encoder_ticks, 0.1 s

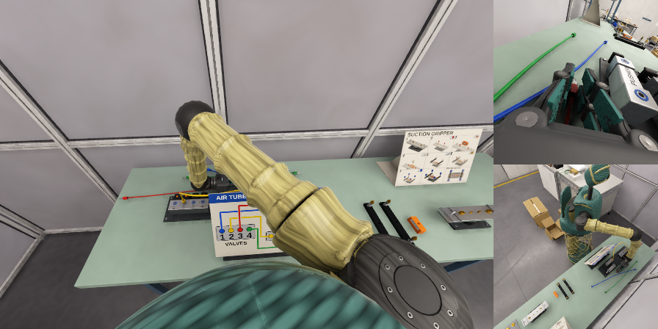R joints 95 -8 0 78 -60 -82 -15, 683 -339 29, -31 -92 -26, -95 32 0, 16. Torso joints 847. Base. Head -30 46. Camera 120 -41 836, 60 -35 -72, -50 -87 0
3125,1952,2046,2940,1367,1115,1878,16,847,0,0,2048,1706,2571

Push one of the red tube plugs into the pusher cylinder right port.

3129,1952,2045,2944,1368,1114,1876,0,847,0,0,2048,1706,2571
